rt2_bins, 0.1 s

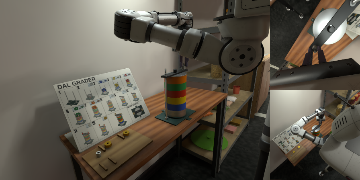R 502 -253 269, 1 0 -100, 74 67 1, 17. Base. Camera 175 540 407, 63 -72 -30, -77 -63 -9

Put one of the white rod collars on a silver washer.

0 128 128 128 128 128 128 191 128 128 128
